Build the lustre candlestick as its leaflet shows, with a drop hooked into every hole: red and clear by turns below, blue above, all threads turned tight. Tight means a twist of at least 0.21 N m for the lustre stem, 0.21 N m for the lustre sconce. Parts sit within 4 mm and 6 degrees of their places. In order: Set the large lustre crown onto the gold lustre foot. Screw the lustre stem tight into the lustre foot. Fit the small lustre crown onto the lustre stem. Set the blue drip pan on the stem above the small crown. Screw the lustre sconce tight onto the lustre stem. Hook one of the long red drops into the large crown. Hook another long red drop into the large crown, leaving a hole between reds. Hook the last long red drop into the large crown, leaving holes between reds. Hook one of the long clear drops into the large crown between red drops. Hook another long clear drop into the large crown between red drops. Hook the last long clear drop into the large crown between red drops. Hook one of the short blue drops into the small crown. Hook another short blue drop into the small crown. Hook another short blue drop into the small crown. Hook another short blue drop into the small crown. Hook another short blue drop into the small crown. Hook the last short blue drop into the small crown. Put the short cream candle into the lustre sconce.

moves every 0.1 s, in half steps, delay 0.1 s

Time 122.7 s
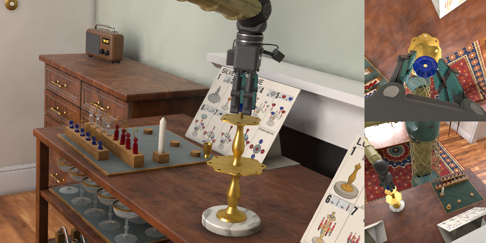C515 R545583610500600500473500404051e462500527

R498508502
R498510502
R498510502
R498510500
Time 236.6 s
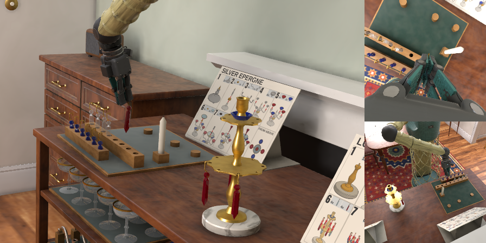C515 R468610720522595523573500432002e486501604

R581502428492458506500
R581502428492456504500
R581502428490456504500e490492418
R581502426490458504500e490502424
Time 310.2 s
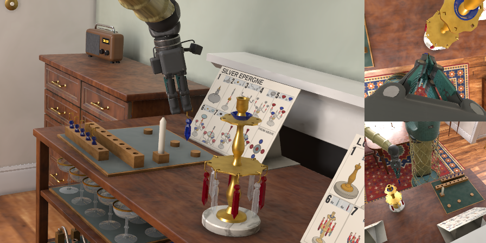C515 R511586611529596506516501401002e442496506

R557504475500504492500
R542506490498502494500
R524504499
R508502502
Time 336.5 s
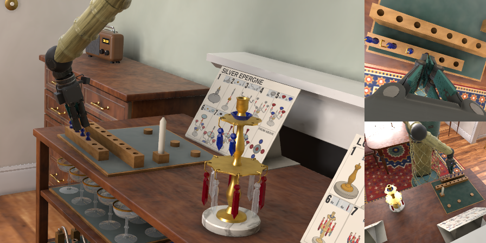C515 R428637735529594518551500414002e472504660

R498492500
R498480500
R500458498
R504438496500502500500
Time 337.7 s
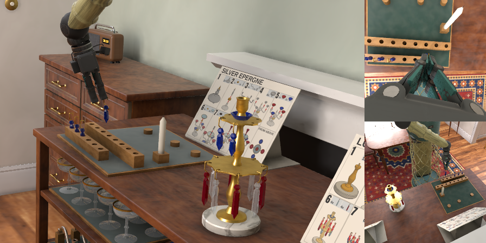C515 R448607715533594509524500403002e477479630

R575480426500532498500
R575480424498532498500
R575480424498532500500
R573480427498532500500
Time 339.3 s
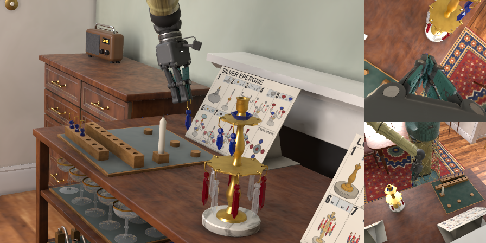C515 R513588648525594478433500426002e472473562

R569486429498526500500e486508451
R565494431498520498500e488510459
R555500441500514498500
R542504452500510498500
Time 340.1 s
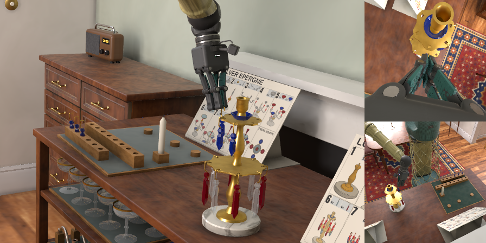C515 R531587628521594473421500439002e469477550

hold
hold
hold
R506500494
R509500488
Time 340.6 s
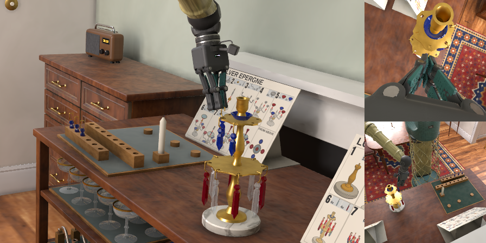C515 R531587628521594473421500439002e469477550

R511504485
R511506487
R508508492
R502510498
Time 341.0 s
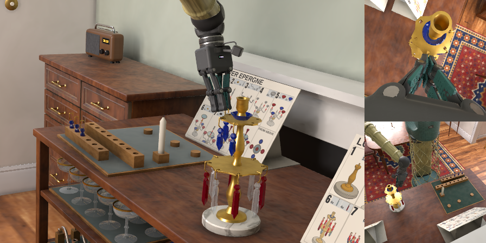C515 R534587625521594473421500439002e468478548

hold
R498504502
hold
hold
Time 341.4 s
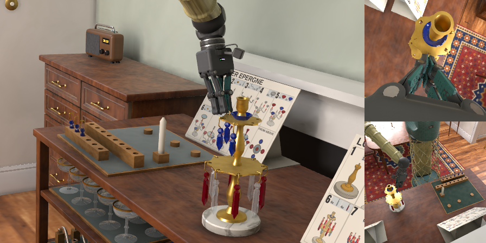C515 R534589625521594473421500439002e469479549

R498502500500500500516
hold
hold
hold
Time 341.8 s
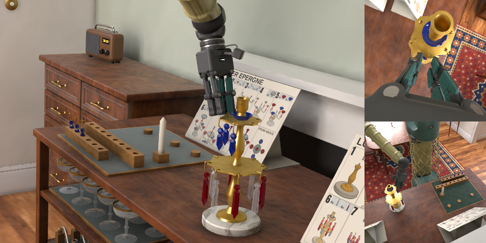C515 R534589624521594473421500439022e468479549

hold
hold
hold
hold
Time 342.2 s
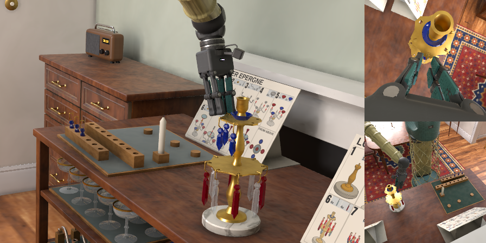C515 R534589624521594473421500439022e468479549

R494496508
R487490517
R474484533500496500500
R460480550500494500500
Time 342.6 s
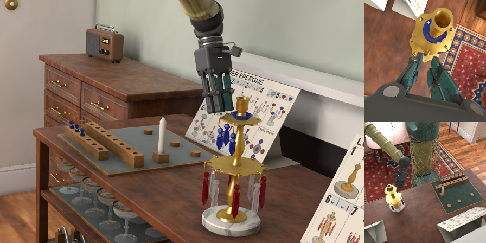C515 R531587628521594473421500438022e469477550

R445486565500488500500
R435496573500484500500
R430508579500478500500
R428518579500474502500
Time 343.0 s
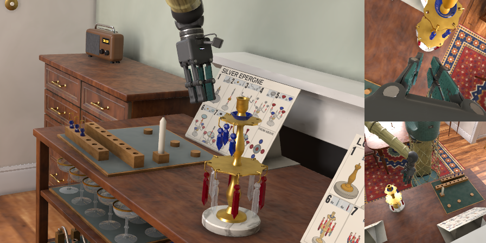C515 R518585643525594476429500429022e470473559

R426526580500472502500e514494549
R426528580500470500500e516498553
R426528580500470500500
R426528580502470502500
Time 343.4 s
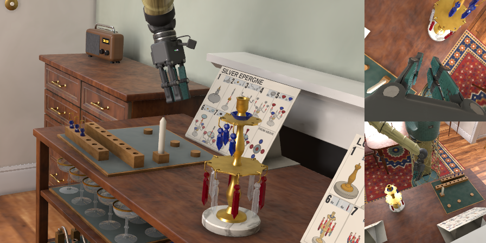C515 R502591661530594481447500415022e474472572

R424528580502470502500
R426528580502470500500
R426530580500470500500
R426530580500470502500
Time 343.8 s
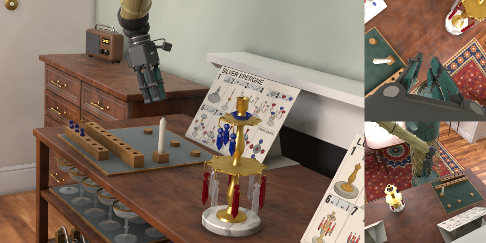C515 R485597678533594488467500405022e478472590

R426528580502470502500
R426526580502470500500
R426530580500470500500e504514582
R426530580500470502500e500516582
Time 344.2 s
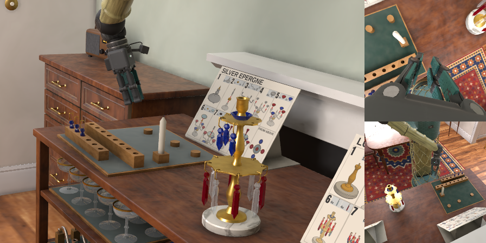C515 R469603696534594496490499401022e479475609

R428530579502472502500
R428526579502470500500
R426528580502470500500
R426528580502470500500
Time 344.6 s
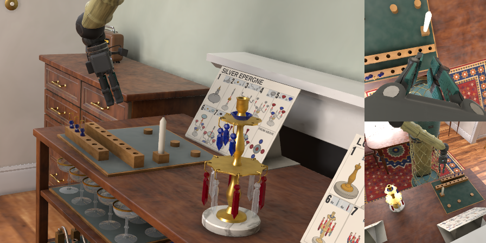C515 R453609714534594504512500401022e477480630

R426530580500470500500
R426530578500470502500
R426532578502470502500
R429534575502472500500
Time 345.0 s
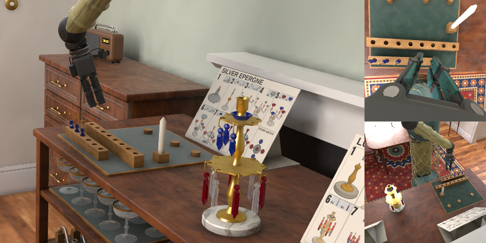C515 R437615731532594511534500406022e473485650

R437542567500474500500
R447550559502478500500
R462554542502484500500
R475550525502490502500
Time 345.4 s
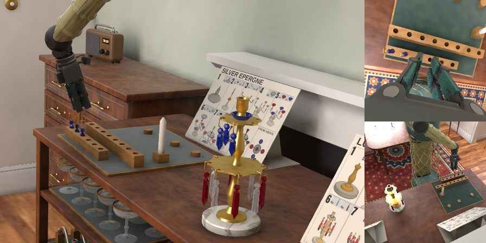C515 R425625744530594516549499413022e467494665

R488538511
R496526502500498500500
hold
R500504500
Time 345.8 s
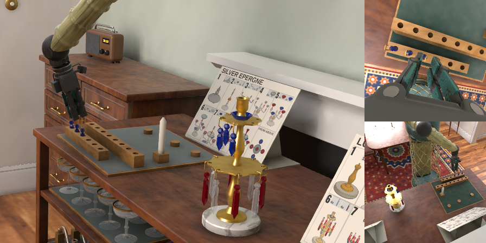C515 R424631746529594517551500414022e467499668

hold
hold
hold
hold
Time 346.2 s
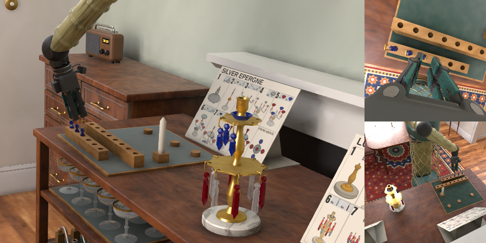C515 R424631745529594517551500414022e467499668

hold
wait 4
R496518496500498500500
R494532494
R494534496
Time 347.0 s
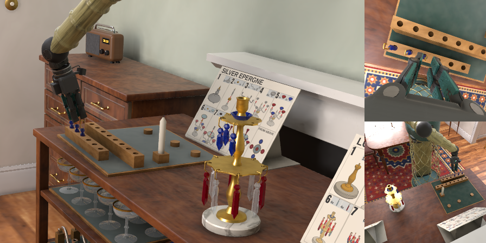C515 R423634745529594517552500414022e467502669

R496526498
R496516498
hold
hold
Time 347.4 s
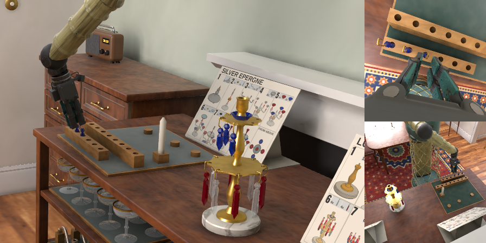C515 R422637744529594517552500414022e467504670

R500502500500498500478
hold
hold
hold
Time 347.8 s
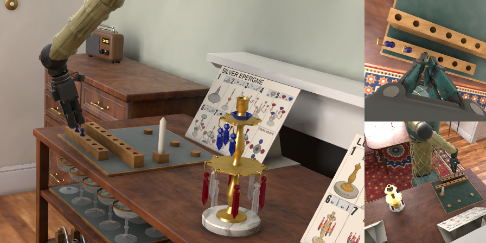C515 R422637744529594518552500415002e467504669

hold
hold
R500492500
R500478500
R500458498
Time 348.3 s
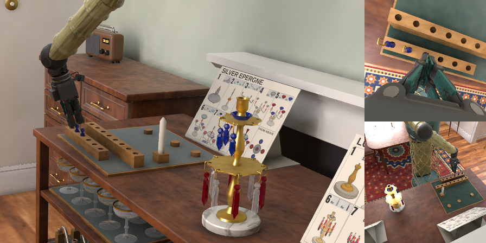C515 R422636745529594518552500415002e467502669

R504438496
R509424486500498500500
R517422473498494502500
R528434455496488504500
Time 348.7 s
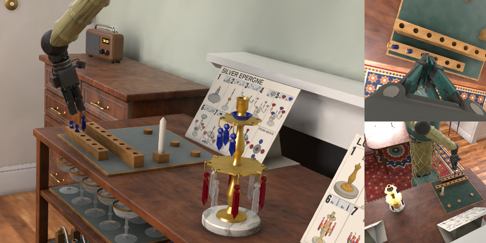C515 R424622742529594518553500416002e469489661

R539448438496486506500
R548466424496482506500
R554478415494480506500
R556484411494480506500
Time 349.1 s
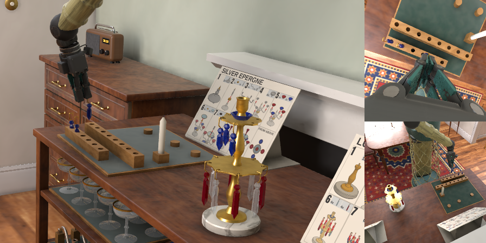C515 R433611728523596519563500423002e474479640

R556486409494480506500
R556488407492478506500
R556488409492478504500
R556488409492480504500
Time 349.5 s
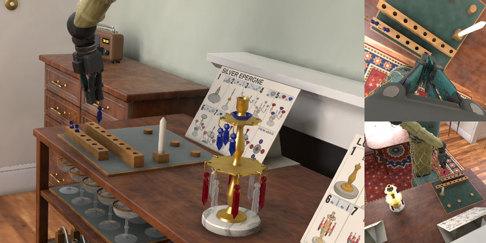C515 R445607708515597518575500434002e477472615

R556488409492480504500
R556486411492478504500
R556488409492478504500
R556488409490480504500
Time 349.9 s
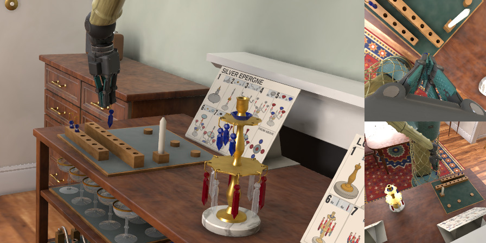C515 R457604688509598516585500447002e475466592

R556488411490480502500
R556488411492480502500
R556488409494478502500
R558488409494478502500
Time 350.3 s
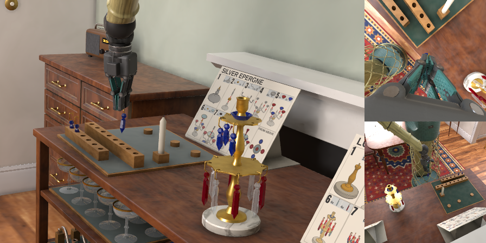C515 R469601668504599512592501461002e470465569

R560488409494480500500e469512393
R560488411494480500500
R558488411496478500500
R558488411498478498500
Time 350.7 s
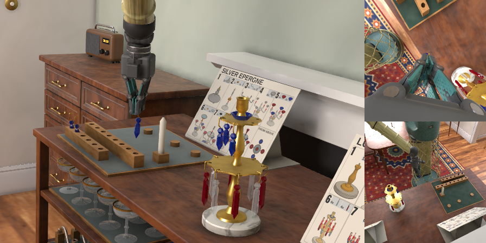C515 R482598648502600510597501477002e463469546

R558488409498478498500
R560490409498478498500
R560490411498478500500
R560488411496480500500
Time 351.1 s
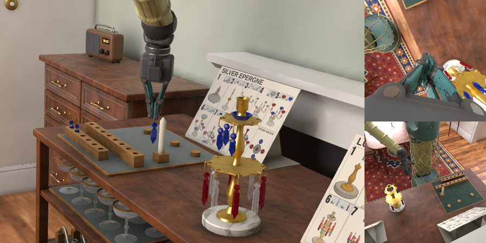C515 R494595628500599510600500494002e454477525

R560488411496480498500
R560488411498478498500
R560488411498478500500
R560488409498478500500
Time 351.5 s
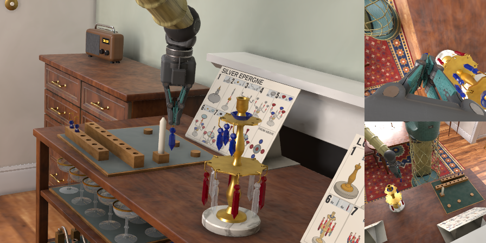C515 R507592608499599510599500510002e445486512

R562488411498478498500
R564488413498480498500
R568486417496480498500
R575486426496478498500
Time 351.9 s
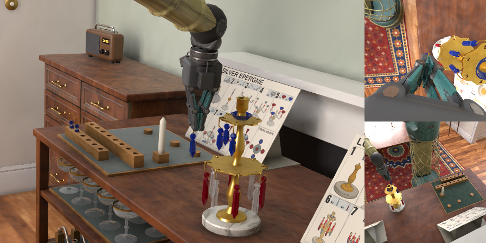C515 R520590589497599510596500527002e440494504

R583486438498478500500
R592486456502478502500
R595486476504478502500
R590490500508480504500e557472569
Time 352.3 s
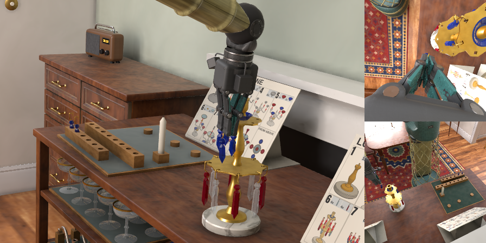C515 R539587576494599511590501543002e447490512

R583492520514480505500e562484575
R572492541516482507500
R559496557518484509500
R535502564516486509500
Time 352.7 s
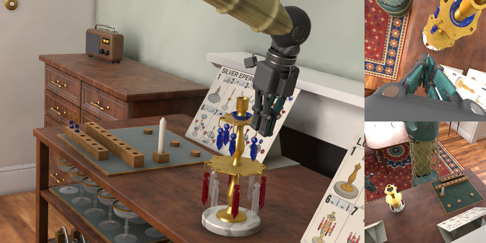C515 R557586580486597520583501556002e461489530

R511506562512490507500
R496504548508496504500
R490500533
R491500514
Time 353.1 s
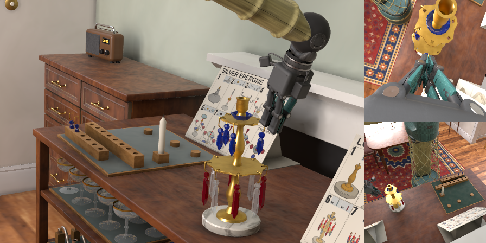C515 R560587591479594527579500561002e465491536

R494502506500500500500
hold
R500502498
hold
